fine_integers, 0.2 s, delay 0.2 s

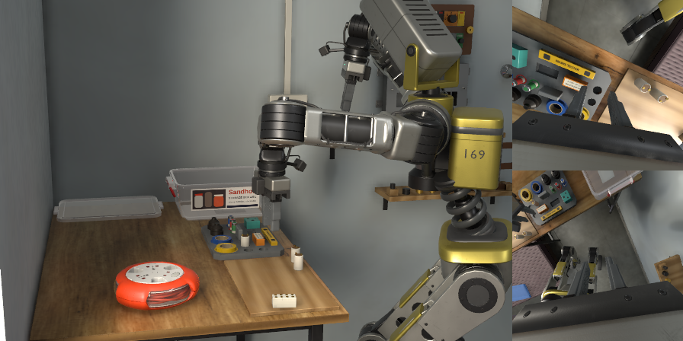R 269 -181 323, 16 5 -99, 26 -96 -1, 30. L 386 129 76, 1 0 -100, -63 77 -1, 38. Base. Camera -58 1747 594, 28 -93 -23, -96 -29 1
26929,-18128,32289,-30750,-4126,-2594,2987,38615,12903,7618,-10521,29522,-75,3835,0,0,0

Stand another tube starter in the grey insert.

26927,-18138,32289,-30755,-4123,-2600,2987,31789,18220,7160,-15014,27622,7,3035,-16,0,-5
